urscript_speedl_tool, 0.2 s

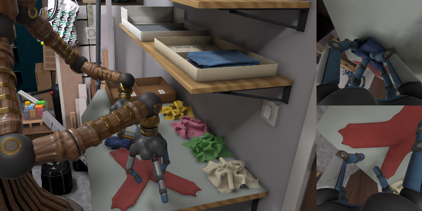R -18 665 862, 0 100 0, 92 0 39, 45, tips 0 -33 179, 146 0 157, 0 32 179, -146 0 157. L -159 709 1215, -5 77 -64, 6 64 76, 8, tips 0 15 179, 58 0 179, 0 -13 180, -58 0 179. Camera 1552, 1 41 91, 100 -3 0

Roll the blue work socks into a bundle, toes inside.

speedl(in_tool([0.000, 0.000, 0.000, 0.00, 0.00, 0.00]), a=5) # right
rq_move(196) # right
set_thumb([0.000, 0.000, 0.000]) # right
set_index([0.000, 0.000, 0.000]) # right
set_middle([0.000, 0.000, 0.000]) # right
set_ring([0.000, 0.000, 0.000]) # right
speedl(in_tool([0.000, -0.011, -0.018, -0.45, -0.01, -0.04]), a=5) # left
rq_move(248) # left
set_thumb([0.000, 0.000, 0.000]) # left
set_index([0.000, 0.000, 0.000]) # left
set_middle([0.000, 0.000, 0.000]) # left
set_ring([0.000, 0.000, 0.000]) # left
